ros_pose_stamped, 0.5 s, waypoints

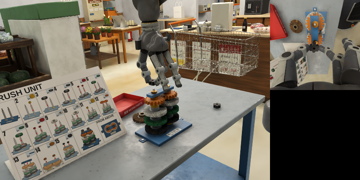R 480 325 1030, 0 0 -100, -99 -16 0, 26, tips 0 -29 175, 30 96 176, 0 20 177, -30 97 176. Base. Camera -225 771 1306, 83 -43 -35, -49 -87 -9
pose: {position: {x: 0.4798, y: 0.3255, z: 1.0297}, orientation: {x: -0.760, y: 0.650, z: 0.000, w: 0.000}}
gripper: {position: 0.0257}
thumb: {thumb_x: 0.0000, thumb_y: -0.0286, thumb_z: 0.1754}
index: {index_x: 0.0303, index_y: 0.0958, index_z: 0.1762}
middle: {middle_x: 0.0000, middle_y: 0.0204, middle_z: 0.1772}
ring: {ring_x: -0.0303, ring_y: 0.0971, ring_z: 0.1757}
base: {forward: 0.0000, left: 0.0000, turn_left: 0.000}

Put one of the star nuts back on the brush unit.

pose: {position: {x: 0.4771, y: 0.3247, z: 1.0097}, orientation: {x: -0.759, y: 0.651, z: 0.001, w: 0.000}}
gripper: {position: 0.0110}
thumb: {thumb_x: 0.0000, thumb_y: -0.0157, thumb_z: 0.1715}
index: {index_x: 0.0303, index_y: 0.0966, index_z: 0.1757}
middle: {middle_x: 0.0000, middle_y: -0.0002, middle_z: 0.1690}
ring: {ring_x: -0.0303, ring_y: 0.0974, ring_z: 0.1756}
base: {forward: 0.0009, left: 0.0000, turn_left: 0.000}
